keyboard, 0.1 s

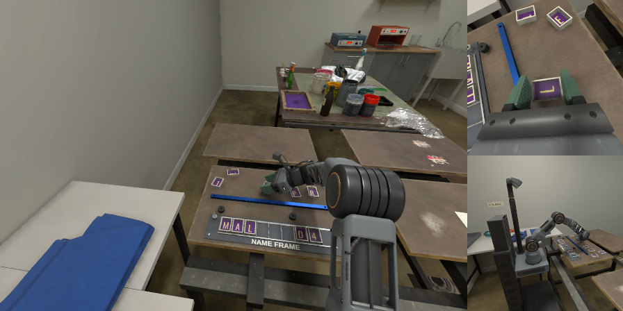R 136 580 566, -74 60 31, 39 1 92, 52. Base. Head 9 37. Camera 628, 0 61 79, 100 0 0

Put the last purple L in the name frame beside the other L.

> a1 r2 s3 k1 e3 x3
